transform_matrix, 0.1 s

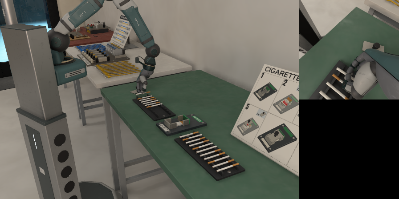R 331 -270 33, -48 -38 -80, 26 81 -53, 0, tips 18 37 106, 19 53 108, 6 44 69. Base. Camera -685 -1253 590, 68 62 -38, 66 -75 -6
matrix: -0.842 0.256 -0.475 0.331 0.457 0.807 -0.375 -0.270 0.287 -0.533 -0.796 0.033; gripper: 0.000; thumb: 0.018 0.037 0.106; index: 0.019 0.053 0.108; middle: 0.006 0.044 0.069
base: 0.000 0.000 0.000

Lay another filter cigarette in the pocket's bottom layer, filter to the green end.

matrix: -0.841 0.253 -0.478 0.332 0.456 0.807 -0.375 -0.270 0.290 -0.534 -0.794 0.041; thumb: 0.018 0.039 0.105; index: 0.020 0.052 0.107
